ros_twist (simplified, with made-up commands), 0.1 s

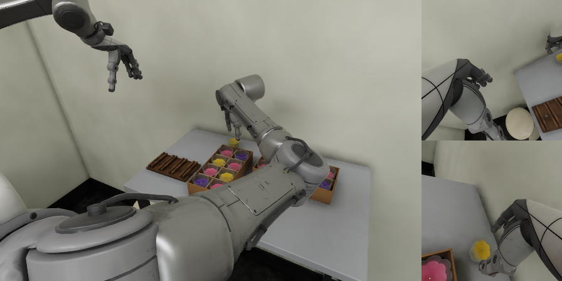R 811 -153 870, 0 0 -100, 81 59 0, 38, tips 12 13 134, 16 88 136, 7 47 80, -11 44 71. L 631 134 1114, 0 0 -100, -100 0 0, 104, tips 9 10 133, 25 -112 135, 6 -113 135, -11 -113 131. Base. Camera 13 -375 1339, 80 31 -52, 33 -94 -6

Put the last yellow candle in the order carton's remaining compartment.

right_twist: {linear: {x: -0.001, y: 0.000, z: -0.065}, angular: {x: 0.00, y: 0.00, z: 0.00}}
right_gripper: {position: 0.036}
right_thumb: {thumb_x: 0.003, thumb_y: 0.014, thumb_z: 0.000}
right_index: {index_x: 0.000, index_y: -0.021, index_z: 0.000}
right_middle: {middle_x: 0.000, middle_y: 0.000, middle_z: 0.000}
right_ring: {ring_x: 0.000, ring_y: 0.000, ring_z: 0.000}
left_twist: {linear: {x: 0.000, y: 0.000, z: 0.000}, angular: {x: 0.00, y: 0.00, z: 0.00}}
left_gripper: {position: 0.104}
left_thumb: {thumb_x: 0.000, thumb_y: 0.000, thumb_z: 0.000}
left_index: {index_x: 0.000, index_y: 0.000, index_z: 0.000}
left_middle: {middle_x: 0.000, middle_y: 0.000, middle_z: 0.000}
left_ring: {ring_x: 0.000, ring_y: 0.000, ring_z: 0.000}
cmd_vel: {linear: {x: 0.000, y: 0.000}, angular: {z: 0.00}}
